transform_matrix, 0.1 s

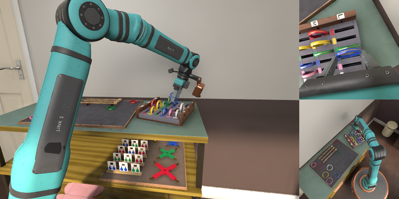R 535 -559 69, 19 26 -95, 81 -58 0, 73. Camera -341 -292 314, 95 -13 -27, -14 -99 -3
matrix: 0.551 0.813 0.187 0.535 0.769 -0.582 0.264 -0.559 0.324 -0.002 -0.946 0.069; gripper: 0.073

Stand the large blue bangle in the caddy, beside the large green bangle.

matrix: 0.557 0.813 0.170 0.534 0.777 -0.582 0.241 -0.561 0.295 -0.002 -0.955 0.066; gripper: 0.071
